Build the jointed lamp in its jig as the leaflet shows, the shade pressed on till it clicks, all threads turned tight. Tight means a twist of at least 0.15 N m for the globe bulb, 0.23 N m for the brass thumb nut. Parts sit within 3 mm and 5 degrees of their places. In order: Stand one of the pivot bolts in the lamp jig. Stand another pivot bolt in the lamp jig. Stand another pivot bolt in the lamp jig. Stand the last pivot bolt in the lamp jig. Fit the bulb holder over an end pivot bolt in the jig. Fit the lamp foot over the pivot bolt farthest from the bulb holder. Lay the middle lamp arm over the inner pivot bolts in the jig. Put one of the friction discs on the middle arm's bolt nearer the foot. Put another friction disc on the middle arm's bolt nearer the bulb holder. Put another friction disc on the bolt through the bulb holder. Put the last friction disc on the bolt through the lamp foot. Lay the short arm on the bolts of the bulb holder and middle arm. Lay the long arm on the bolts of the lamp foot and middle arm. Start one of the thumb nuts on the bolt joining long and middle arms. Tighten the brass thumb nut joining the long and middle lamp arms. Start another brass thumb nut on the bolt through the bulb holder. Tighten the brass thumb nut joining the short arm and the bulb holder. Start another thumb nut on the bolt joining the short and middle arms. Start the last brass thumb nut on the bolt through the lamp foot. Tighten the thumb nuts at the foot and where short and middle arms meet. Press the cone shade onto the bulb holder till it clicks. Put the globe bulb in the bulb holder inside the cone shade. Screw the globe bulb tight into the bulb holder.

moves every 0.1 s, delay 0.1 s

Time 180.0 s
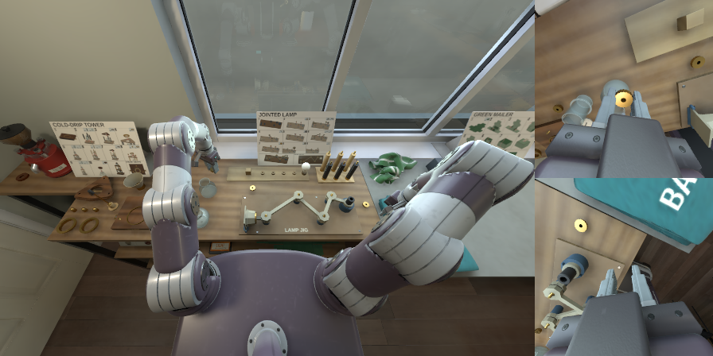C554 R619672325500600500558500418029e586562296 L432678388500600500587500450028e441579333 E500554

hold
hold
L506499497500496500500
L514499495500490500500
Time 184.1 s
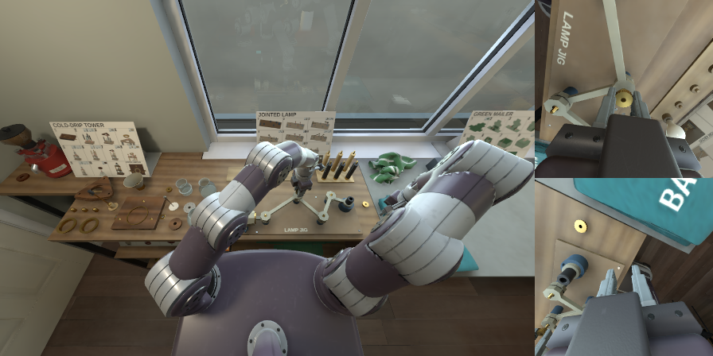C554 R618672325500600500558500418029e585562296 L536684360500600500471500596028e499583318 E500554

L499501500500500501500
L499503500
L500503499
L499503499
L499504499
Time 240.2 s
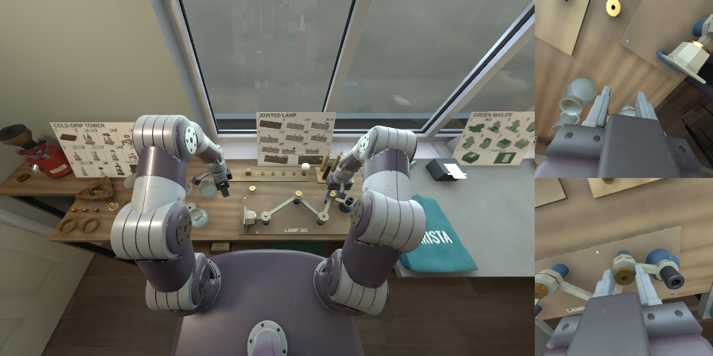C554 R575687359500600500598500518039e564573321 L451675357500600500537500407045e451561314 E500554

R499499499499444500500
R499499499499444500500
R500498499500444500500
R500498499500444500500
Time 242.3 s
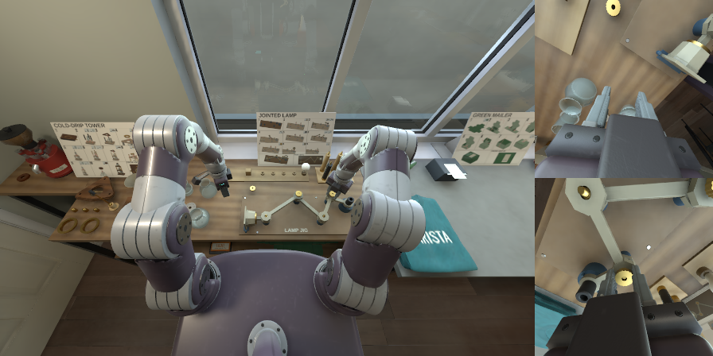C554 R575687359500600500431500572029e565573322 L452675357500600500537500407045e452561315 E500554

R503503499500555499500
R502503499500557500500
R501503498500557500500
R501503498500557500500
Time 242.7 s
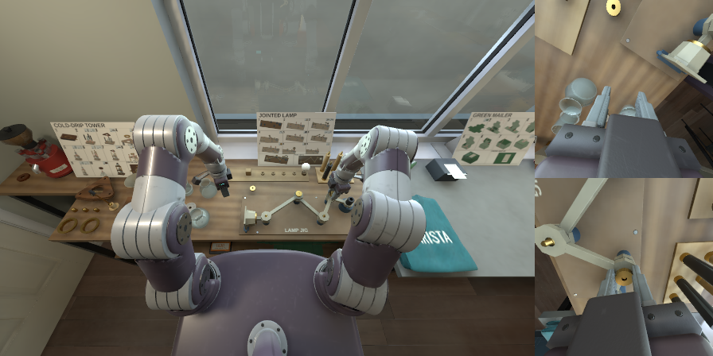C554 R575687359500600500505500600029e565573321 L451675357500600500537500407045e452561315 E500554

R501503498500557499500
R501503499500557499500
R501503499500556500500
R502503499501556500500
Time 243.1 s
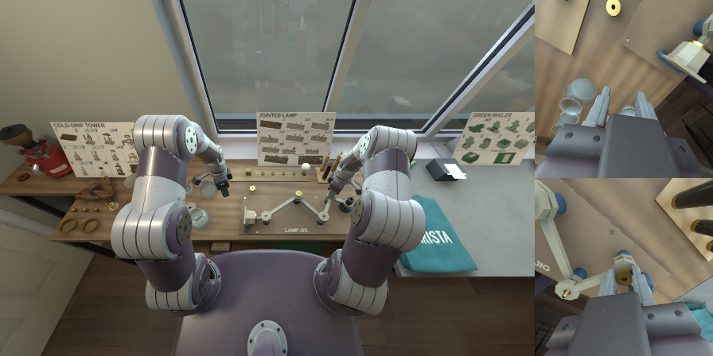C554 R575687359500600500577500564029e564573322 L452675357500600500537500407045e452561315 E500554

R502503499501557500500
R501503499500557500500
R501503499500557499500
R502503499500557499500
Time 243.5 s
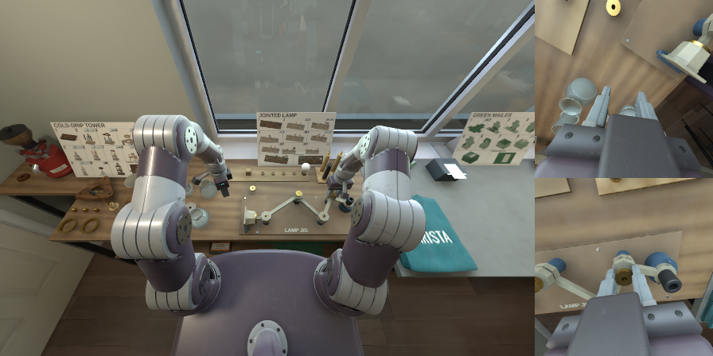C554 R575687359500600499599500485029e564573322 L452675357500600500537500407045e452561315 E500554

R502503499501557500500
R502503498501557500500
R501503498500557499500
R501503498500557499500
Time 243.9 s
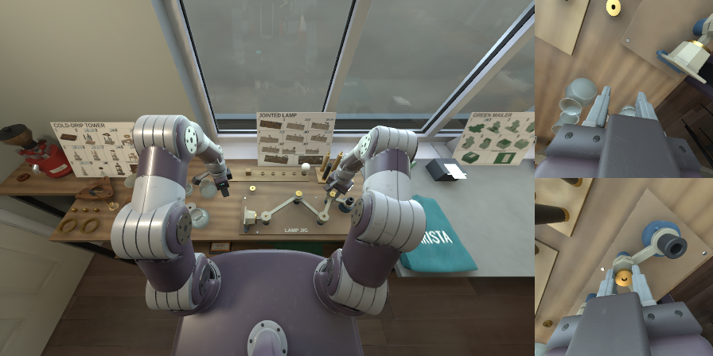C554 R576687360500600500555500417029e565573321 L451675357500600500537500407045e452561315 E500554

R501503498500557500500
R501503498500557500500
R501503498500557500500
R500502498501557499500e499504498 Le500500501
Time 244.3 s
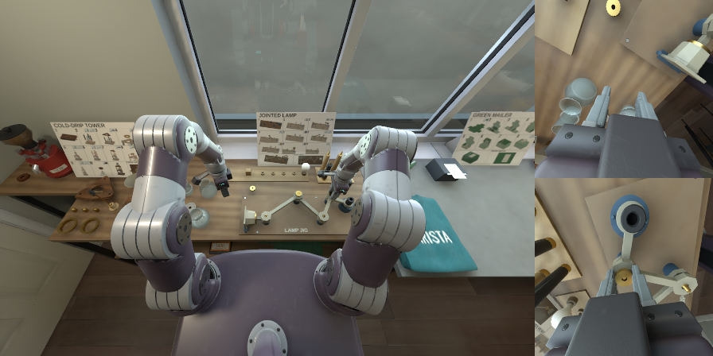C554 R576687359500600500475500403029e565573322 L451675357500600500537500407045e452561315 E500554

R500502499501557499500
R499501499500557500500
R499501499501557500500
R499501499501553500500
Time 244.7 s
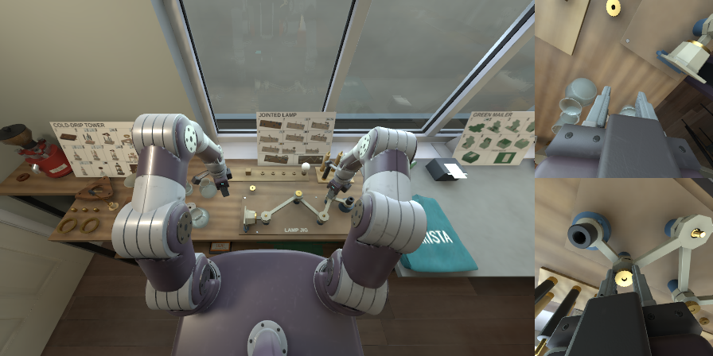C554 R575687359500600500412500453029e564573321 L451674357500600500537500407045e451561315 E500554

R499500499501534500500
R500500499500513500500
hold
hold
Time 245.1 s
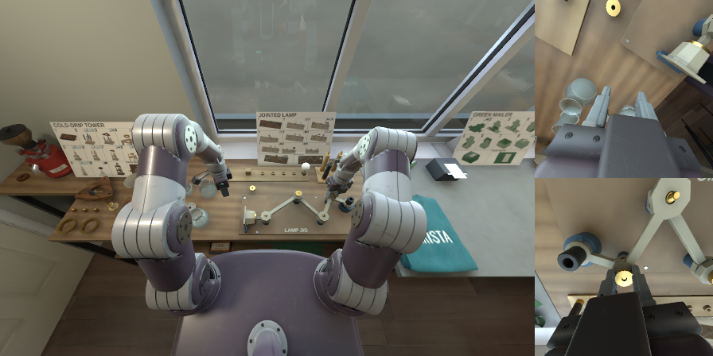C554 R575687359500600500402500481029e564573321 L451674357500600500537500407045e451560315 E500554

R500500499500500499510
R500500499500500499509
hold
hold
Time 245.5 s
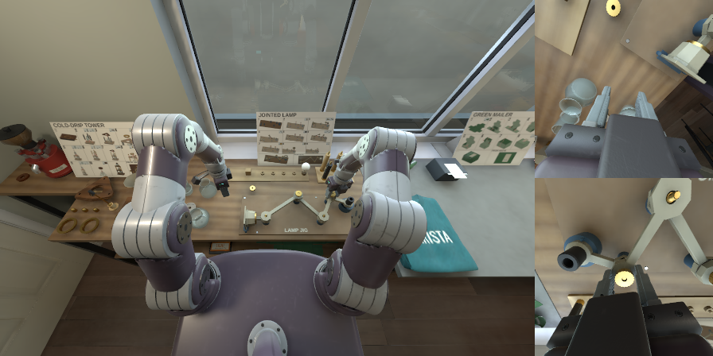C554 R575687359501600500402500481038e563573321 L451674357500600500537500407045e451560314 E500554

R499499499500497500500
R499499499500477500500
R500499499500456500500
R500499499500446501500
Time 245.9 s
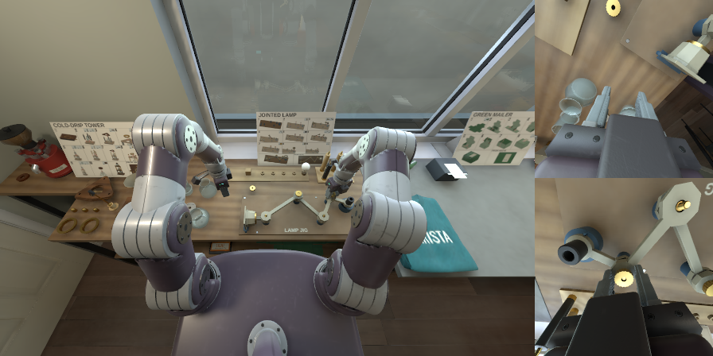C554 R575687359501600500413501450038e563573321 L451674357500600500537500407045e451560314 E500554

R500499499500445501500
R500499499500444500500
R499499499500444500500
R499499499500444500500
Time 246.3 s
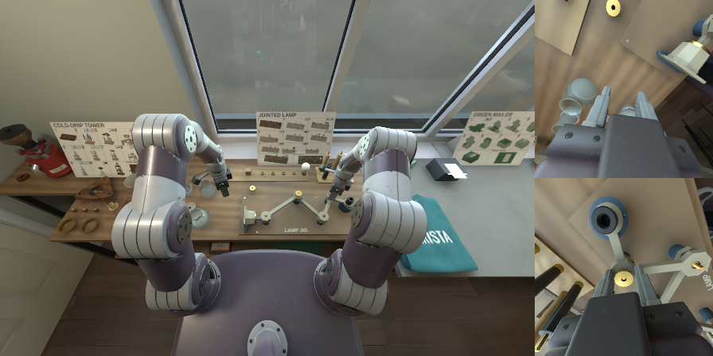C554 R575687359500600500478500402038e564573320 L451674357500600500537500407045e451560314 E500554

R500499499500444500500
R500499499499444500500
R500499499499444500500
R499499499500444500500
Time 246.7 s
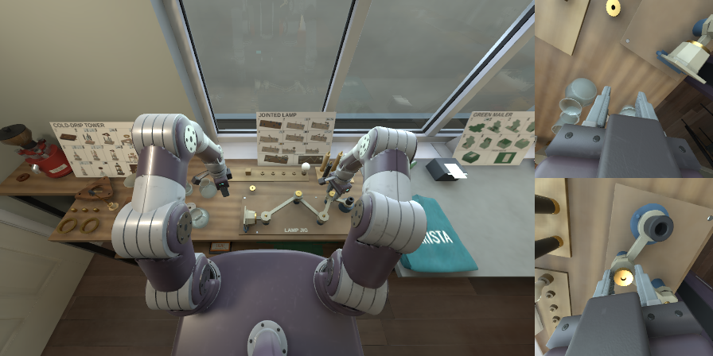C554 R575687359500600500558500418038e564573321 L451674357500600500537500407045e451560314 E500554

R499499499500444500500
R500499499500444500500
R500499499500445500500
R500499499499445500500
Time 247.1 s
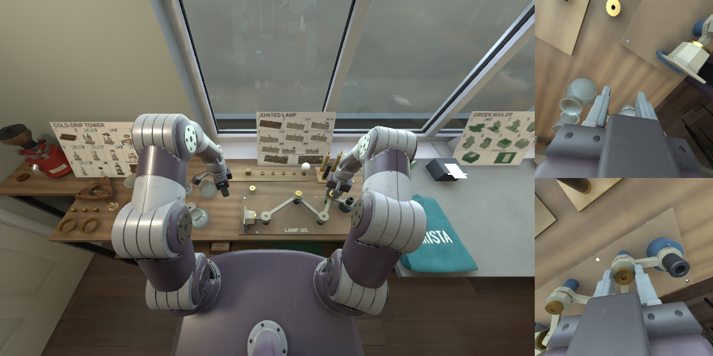C554 R575687359500600500599500487038e564573321 L451674357500600500537500407045e451560314 E500554

R499498499499444500500
R499499499500444500500
R500499499500444500500
R500499499500444500500
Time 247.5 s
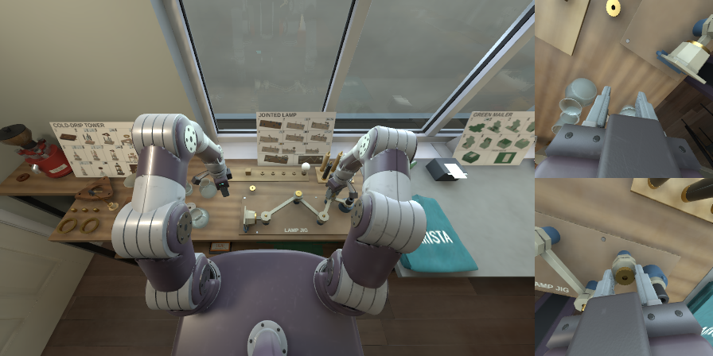C554 R575687359500600500576500565038e564573321 L451674357500600500537500407045e451560314 E500554

R500499499500444500500
R500499499500444500500
R500498499500444500500
R499498499500444500500
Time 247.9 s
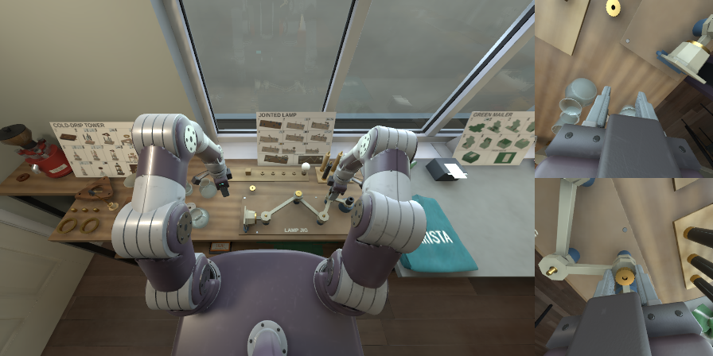C554 R575687359500600500503500600038e564573321 L451674357500600500537500407045e451560314 E500554

R499499499500445500500
R500499499500445500500
R500499499500448500500
R500499499500467500500
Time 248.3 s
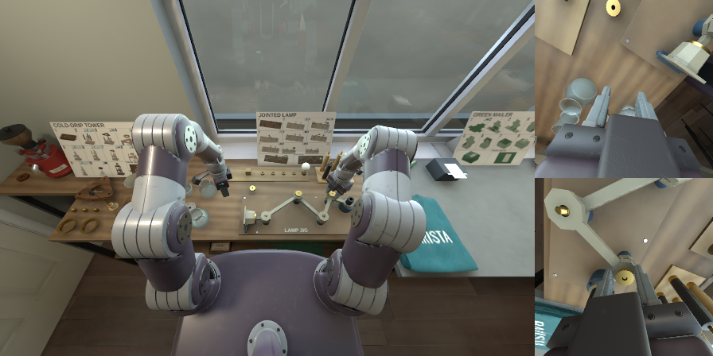C554 R575687359500600500430500571038e564572321 L451674357500600500537500407045e451560314 E500554

R499499499500488500500
hold
R500499499500500500462
hold
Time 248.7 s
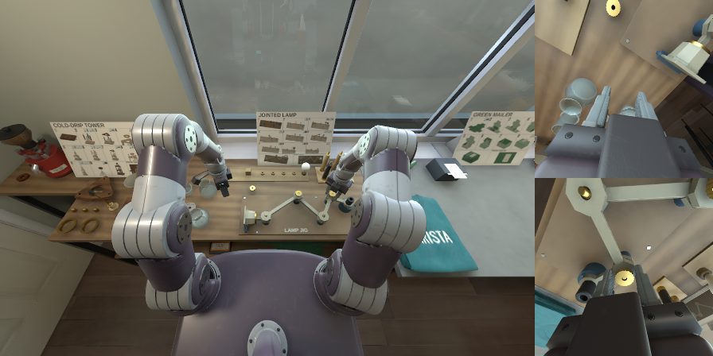C554 R575687359500600500422500563033e564572321 L451674357500600500537500407045e451560314 E500554

hold
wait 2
R501502499
R501503499500504500500
R502504499501524500500
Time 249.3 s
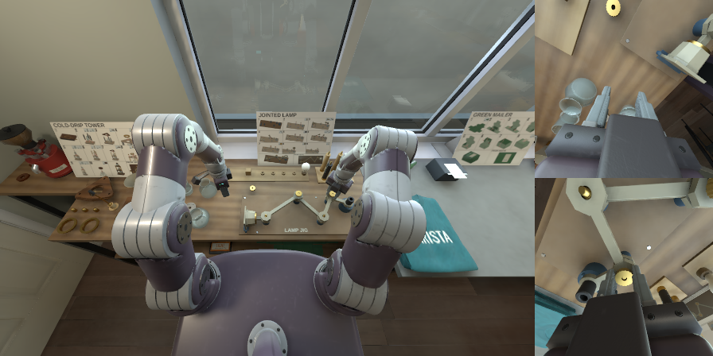C554 R575687359500600500424500565029e564573321 L451674357500600500537500407045e452561315 E500554

R503504499501544500500
R503504499500554500500
R502504499499557499500
R502504499499557499500
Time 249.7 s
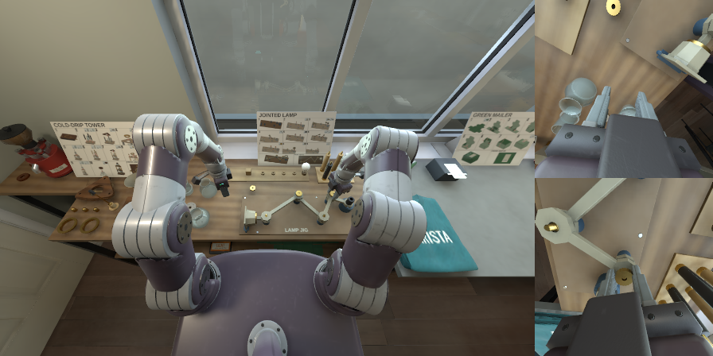C554 R576687360500600500486500599029e565573321 L452675357500600500537500407045e452561315 E500554

R501504498500557500500
R501504498501557500500
R501504498500557499500
R501504499500557500500
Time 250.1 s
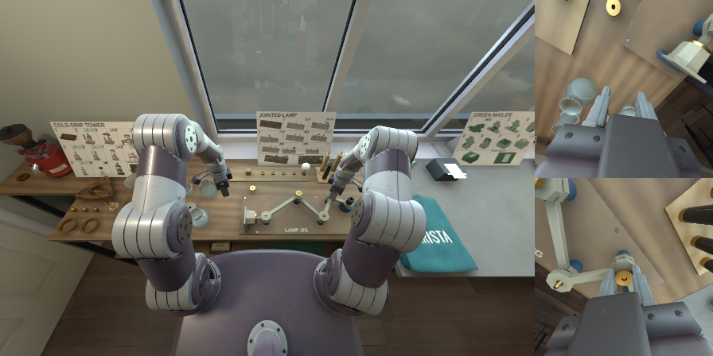C554 R576687359500600500564500577029e564573321 L452675357500600500537500407045e452561315 E500554

R501504499501557500500
R502504499501557500500
R502504498500557500500
R502503498500557499500
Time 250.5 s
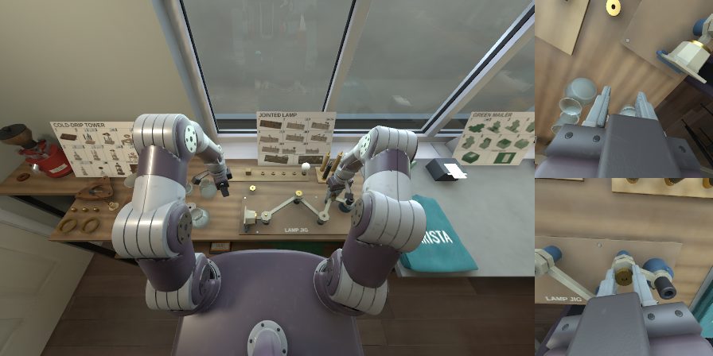C554 R576687360499600500600501504029e565573321 L452675357500600500537500407045e452561315 E500554

R502503498500557499500
R501503498500557499500
R501503498500557500500
R501503498500557500500
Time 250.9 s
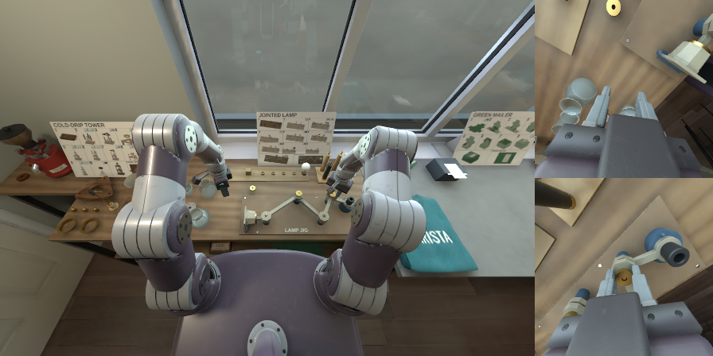C554 R575687359500600500570500429029e564573321 L451674357500600500537500407045e452561315 E500554

R501503498500557499500
R501503498500556499500
R501503498501556500500
R501503498501557500500
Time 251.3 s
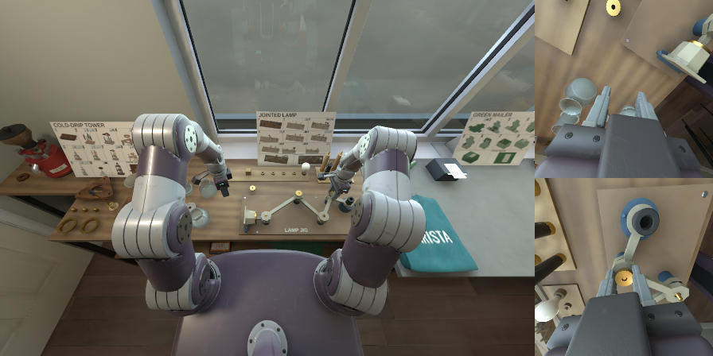C554 R576687359500600500495500400029e565573321 L452674357500600500537500407045e452561315 E500554

R501503499500557499500
R500502499500557499500
R499502499501557499500
R499501499501557500500
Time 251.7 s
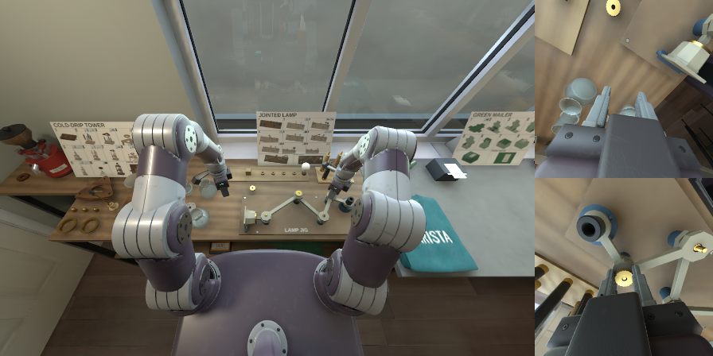C554 R575687359500600499422500437029e564573321 L451674357500600500537500407045e452561315 E500554

R499501499501553500500
R499501499501534500500
hold
hold
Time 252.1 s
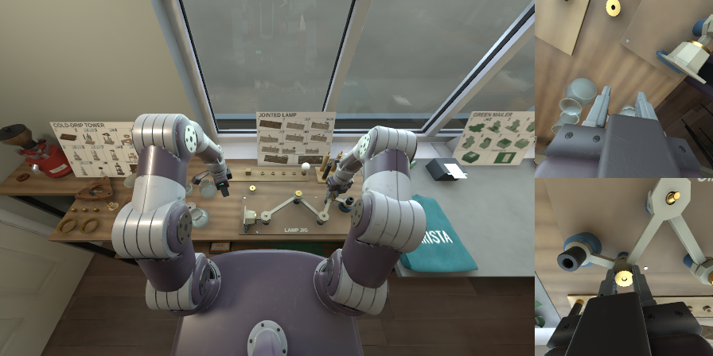C554 R575687359500600500401500483029e564573321 L451674357500600500537500407045e451561315 E500554

R500501500500501500500
hold
hold
R500499499500500500500
hold
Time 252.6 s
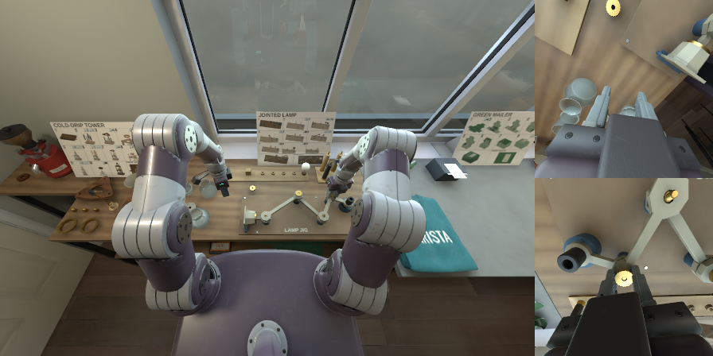C554 R575687359500600499401500483029e564573321 L451674357500600500537500407045e451561315 E500554

hold
hold
R500499499500500500510
R500499499500500500509
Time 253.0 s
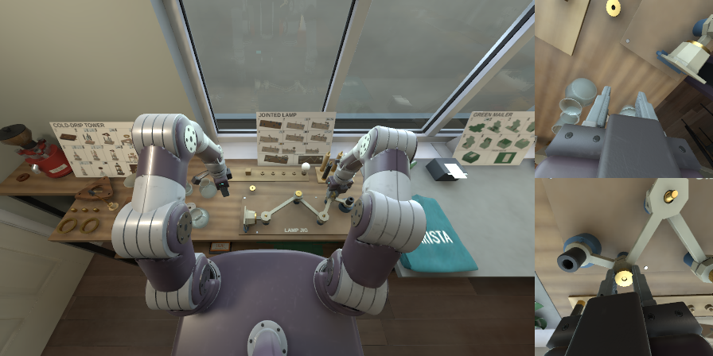C554 R575687359500600499401500483032e564573321 L451674357500600500537500407045e451560314 E500554

R500500499500499500500
R499500499501482499500
R499500499501460499500
R499500499500448500500
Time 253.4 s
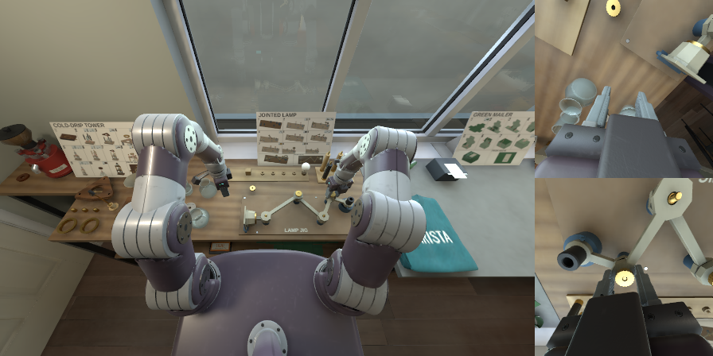C554 R575687359500600500406500465038e564573321 L451674357500600500537500407045e451560314 E500554

R500499500500446500500
R500499500500446500500
R500499499500446500500
R500499499499445500500
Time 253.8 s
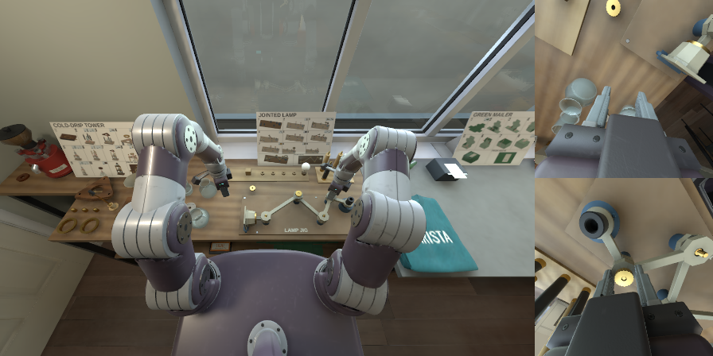C554 R575687359501600500460500408038e564573321 L451674357500600500537500407045e451560314 E500554

R500498499499446500500
R499499499500446500500
R499499499500446501500
R499499499499445500500
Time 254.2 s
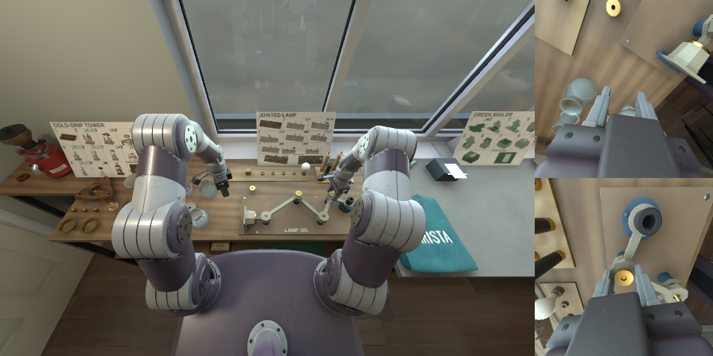C554 R575687359500600500539500408038e564573321 L451674357500600500537500407045e451560314 E500554

R500499499500445500500
R500499499500446500500
R500499499500446500500
R499499499499446500500
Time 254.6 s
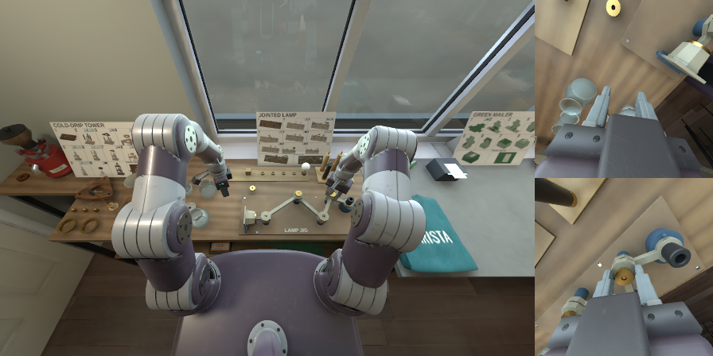C554 R575687359500600500593500464038e564573321 L451674357500600500537500407045e451560314 E500554

R500499499499446500500
R500499499500446500500
R500498499500445500500
R499498499500445500500
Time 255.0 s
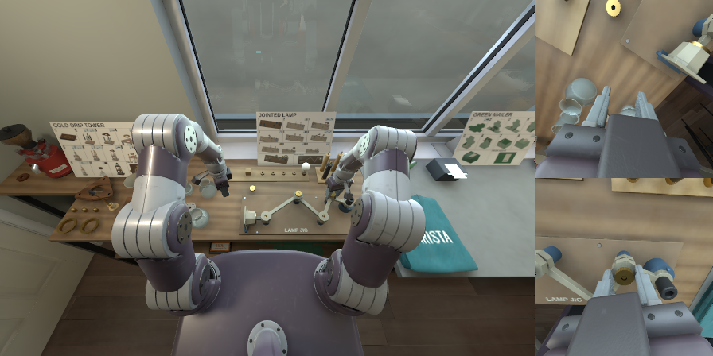C554 R575687359500600500590500543038e564573321 L451674357500600500537500407045e451560314 E500554

R499499499500446500500
R500499499500446500500
R500499499500447500500
R500499499500464500500
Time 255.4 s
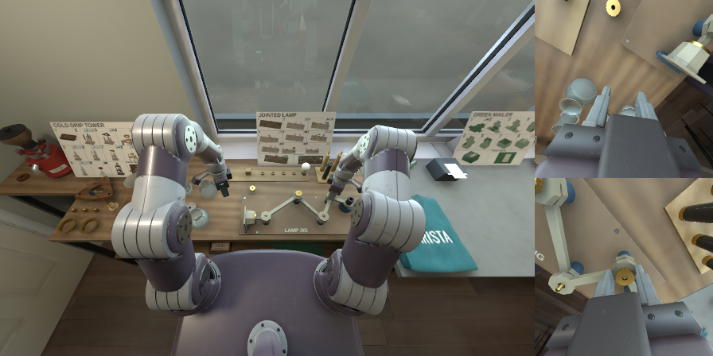C554 R575687359500600500531500595038e564573321 L451674357500600500537500407045e451560314 E500554

R499499499500485500500
hold
R500499499500500500462
hold
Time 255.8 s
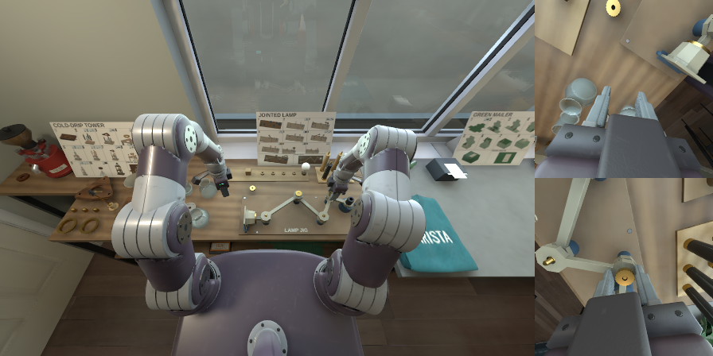C554 R574687359500600500508500600038e564573321 L451674357500600500537500407045e451560314 E500554

hold
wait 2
R500501499
R501503499500502500500
R502503499501519500500
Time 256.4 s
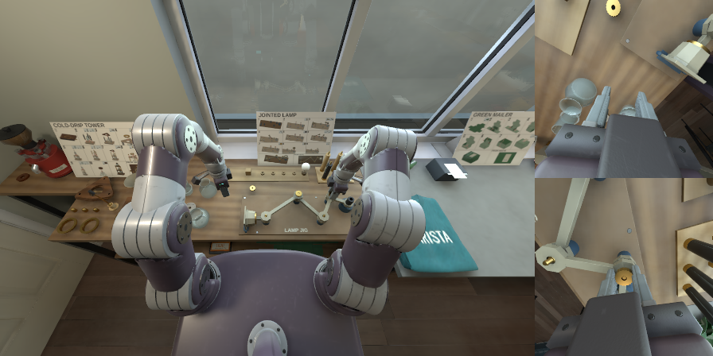C554 R575687359500600499509501600029e564573322 L451674357500600500537500407045e452560315 E500554

R503503499501540499500
R502503499500552499500
R502503499500555500500
R502503499500555500500
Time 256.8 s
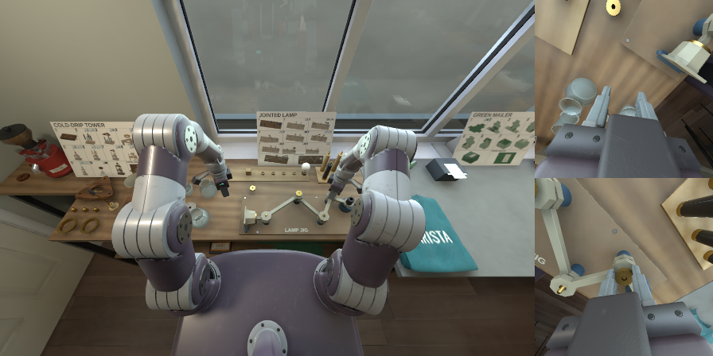C554 R575687359500600500570500572029e565573322 L452675357500600500537500407045e452561315 E500554

R502503499500555500500
R502503499501555499500
R502503499501555499500
R502503499500555499500
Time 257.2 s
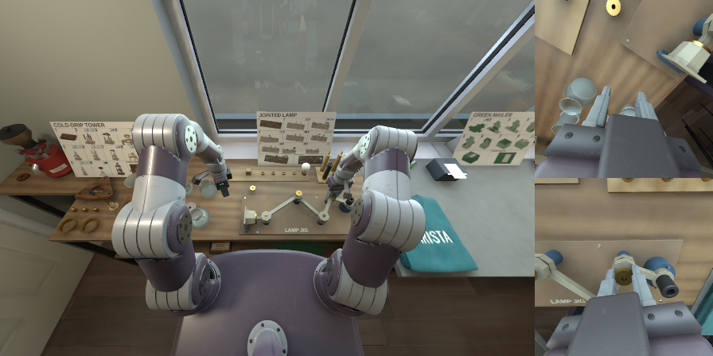C554 R575687359500600500600500499029e565573322 L452675357500600500537500407045e452561315 E500554

R502503498500555499500
R502503498501555499500
R502503498501555499500
R502503498500556500500
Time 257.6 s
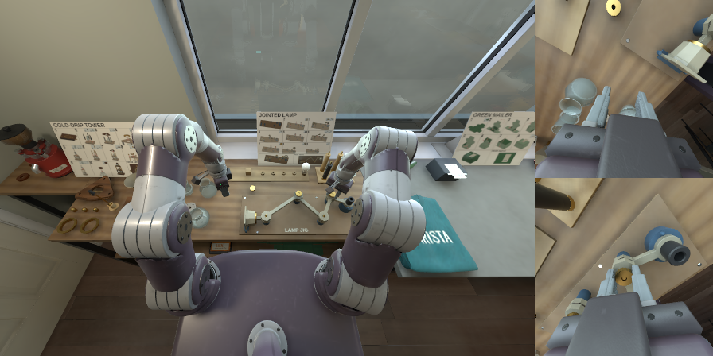C554 R575687359500600500568500427029e565573321 L452675357500600500537500407045e452561315 E500554

R502503498500555500500
R501503498500555499500
R501503498500555499500
R502503498501555500500
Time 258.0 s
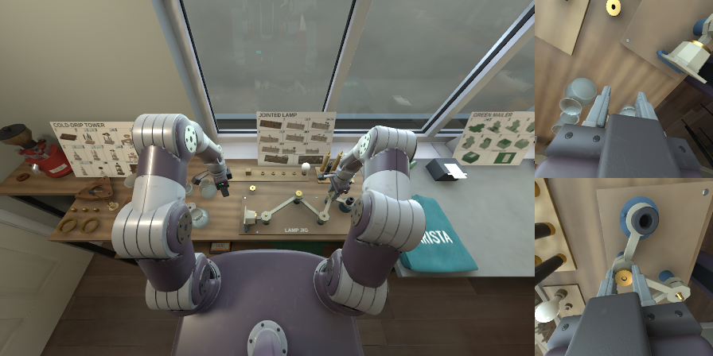C554 R575687359500600500494500400029e564573322 L452675357500600500537500407045e452561315 E500554

R502503498501555500500
R501503499500544500500
R501502499500530500500
R500501499501523500500
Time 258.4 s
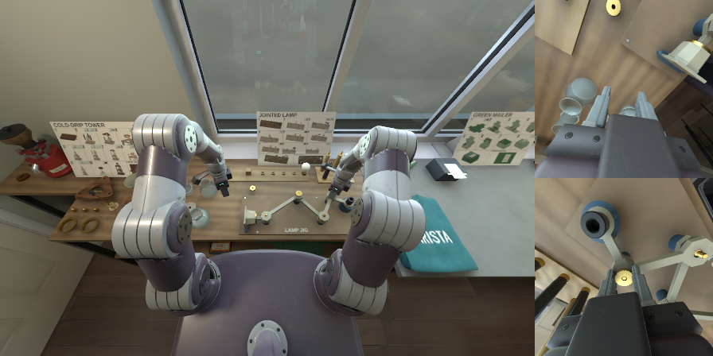C554 R575687359500600500436500423029e565573322 L451674357500600500537500407045e452561315 E500554

R499501499500521499500
R499501499500515499500
hold
hold
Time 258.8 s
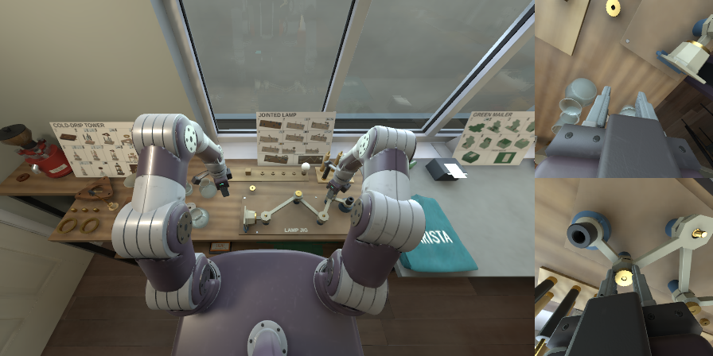C554 R575687359501600500423500436029e564573321 L451674357500600500537500407045e451560315 E500554

R500499499500500500500
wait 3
R500499499500500500516
hold
hold
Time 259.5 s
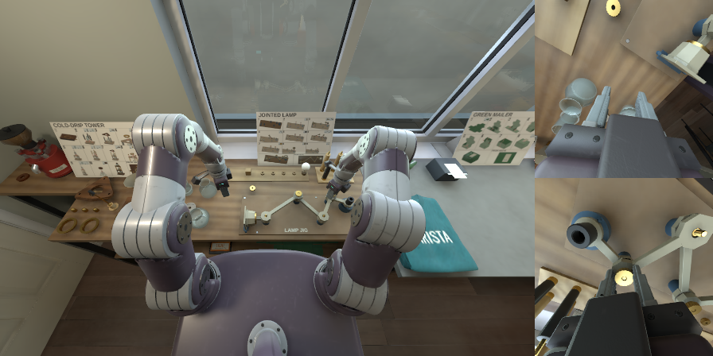C554 R575687359501600500423500436045e564573321 L451674357500600500537500407045e451560314 E500554

hold
R499493499500501500500
R499487499500499500500
R499486499500486500500
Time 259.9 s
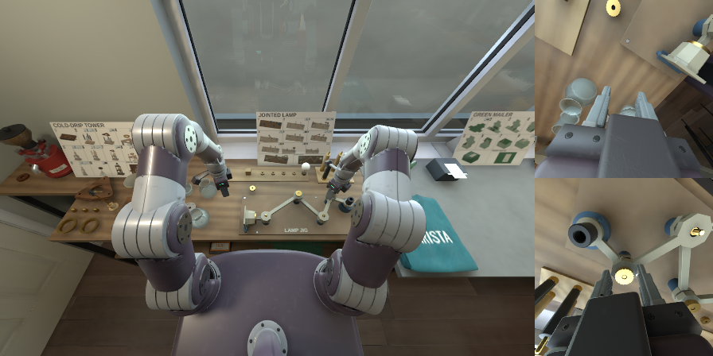C554 R575685359501600500423500436045e563571320 L451674357500600500537500407045e451560314 E500554

R499489498500472500500
R500491499500462500500
R500491500500458500500
R500491499499459500500
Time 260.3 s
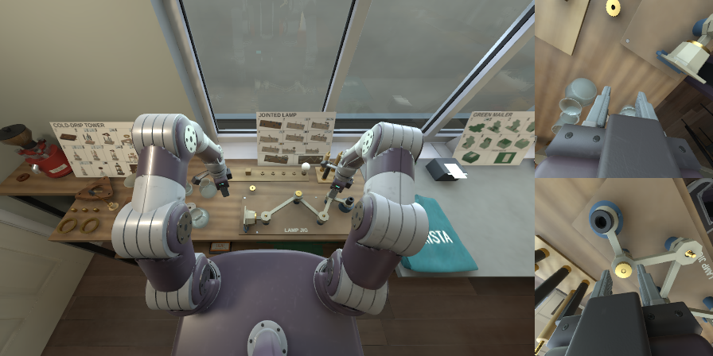C554 R575681359501600500464501407045e563568318 L451674357500600500537500407045e451560314 E500554

R500492499499464500500
R500494499499472501500
R499496499500482501500
R499498499500491500500
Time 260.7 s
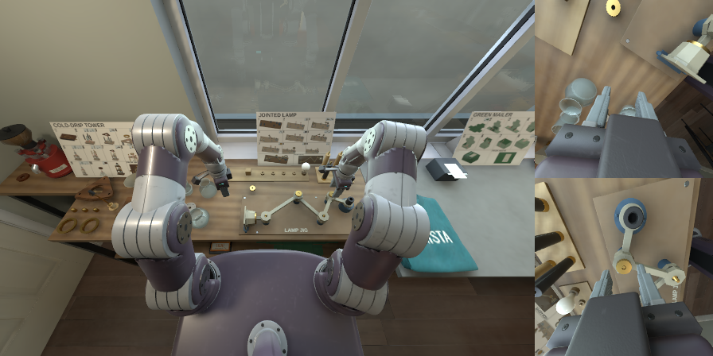C554 R575678359500600500506500400045e563567318 L451674357500600500537500407045e451560314 E500554

hold
R500499499
hold
B500501500
B500510500
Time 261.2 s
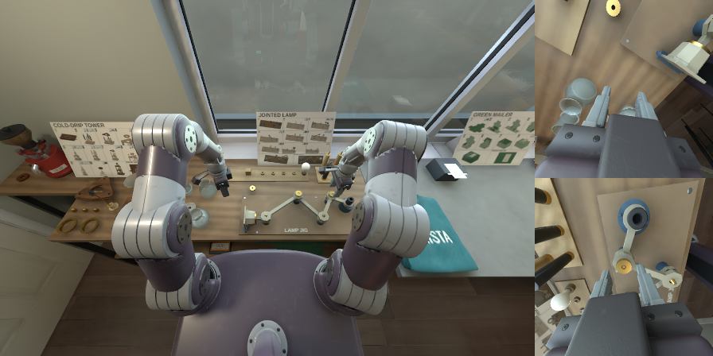C554 R575678359500600500508500400045e562567318 L451674357500600500537500407045e451560314 E500554

B500525500
B500538500
B499545500
B499543500
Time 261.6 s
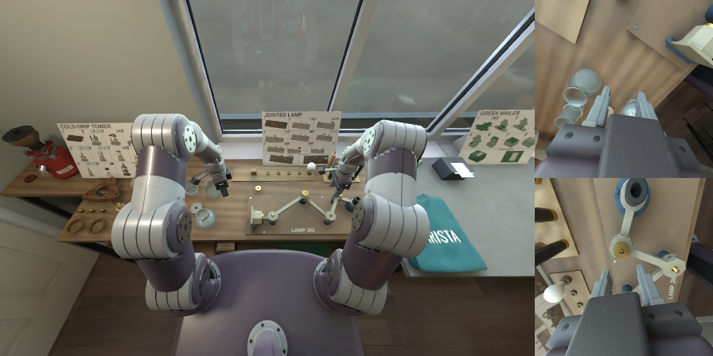C554 R574678359500600500508500400045e562567317 L450675357500600500537500407045e450561314 E500554

B500532499
B500516500
hold
hold
